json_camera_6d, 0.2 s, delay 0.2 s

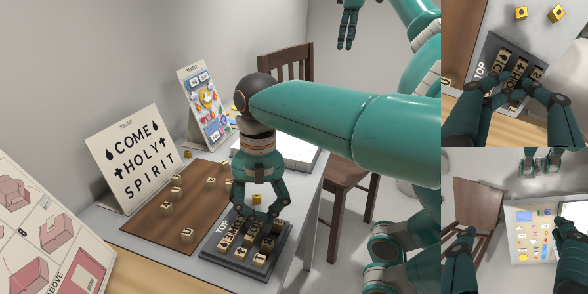R 390 -326 954, 4 88 47, -47 44 -77, 126, tips 0 -75 146, 12 74 147, -12 74 147. L 69 130 585, 5 88 47, 100 -3 -6, 5, tips 0 21 146, 12 -14 147, -12 11 130. Base. Camera 1223, -4 -88 -47
{"right": {"position": [0.390, -0.326, 0.954], "rotation": [0.880, 0.190, -0.435, -0.472, 0.436, -0.766], "gripper": 0.126, "thumb": [0.000, -0.075, 0.146], "index": [0.012, 0.074, 0.147], "middle": [-0.012, 0.074, 0.147]}, "left": {"position": [0.069, 0.130, 0.585], "rotation": [0.042, -0.472, 0.881, 0.998, -0.028, -0.062], "gripper": 0.005, "thumb": [0.000, 0.021, 0.146], "index": [0.012, -0.014, 0.147], "middle": [-0.012, 0.011, 0.130]}, "base": [0.000, 0.000, 0.000]}

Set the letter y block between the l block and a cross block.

{"right": {"position": [0.390, -0.326, 0.954], "rotation": [0.880, 0.190, -0.434, -0.472, 0.436, -0.766], "gripper": 0.126, "thumb": [0.000, -0.075, 0.146], "index": [0.012, 0.074, 0.147], "middle": [-0.012, 0.074, 0.147]}, "left": {"position": [0.055, 0.099, 0.620], "rotation": [-0.036, -0.469, 0.882, 0.998, -0.064, 0.006], "gripper": 0.005, "thumb": [0.000, 0.020, 0.146], "index": [0.012, -0.014, 0.147], "middle": [-0.012, 0.011, 0.130]}, "base": [0.000, 0.000, 0.000]}
